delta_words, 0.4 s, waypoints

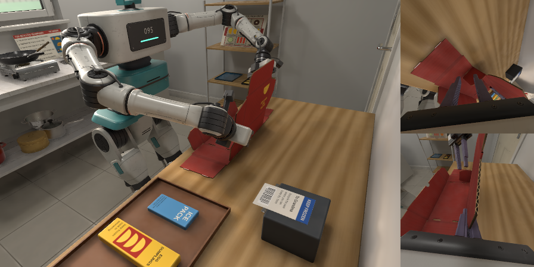R 110 425 696, 36 63 69, 84 10 -54, 2. L 217 409 958, -19 75 -63, 46 -50 -74, 38. Base. Camera 480, -3 50 87, 100 5 0

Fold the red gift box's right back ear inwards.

R near 1 tipaway 0 close 2 L right 35 up 28 away 11 tipaway 2 ccw 12 tipleft 25 open 6 B499500500
